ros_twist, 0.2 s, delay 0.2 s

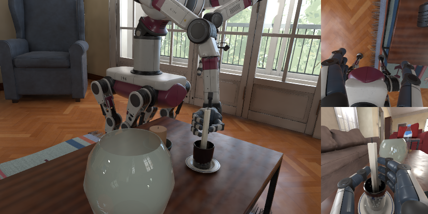R 684 -438 133, 37 -93 5, -93 -37 1, 14, tips 0 -17 145, 23 15 146, 0 14 146, -23 14 146. L 459 -35 248, 0 0 -100, 0 -100 0, 126, tips 0 76 145, 23 -74 147, 0 -74 147, -23 -74 147. Camera 1004 -1091 424, -59 75 -31, 78 63 5

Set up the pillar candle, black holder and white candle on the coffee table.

right_twist: {linear: {x: -0.002, y: -0.001, z: -0.003}, angular: {x: 0.00, y: 0.00, z: 0.00}}
right_gripper: {position: 0.000}
right_thumb: {thumb_x: 0.000, thumb_y: -0.008, thumb_z: 0.001}
right_index: {index_x: 0.000, index_y: 0.000, index_z: 0.000}
right_middle: {middle_x: 0.000, middle_y: 0.000, middle_z: 0.000}
right_ring: {ring_x: 0.000, ring_y: 0.000, ring_z: 0.000}
left_twist: {linear: {x: 0.000, y: 0.000, z: 0.000}, angular: {x: 0.00, y: 0.00, z: 0.00}}
left_gripper: {position: 0.126}
left_thumb: {thumb_x: 0.000, thumb_y: 0.000, thumb_z: 0.000}
left_index: {index_x: 0.000, index_y: 0.000, index_z: 0.000}
left_middle: {middle_x: 0.000, middle_y: 0.000, middle_z: 0.000}
left_ring: {ring_x: 0.000, ring_y: 0.000, ring_z: 0.000}
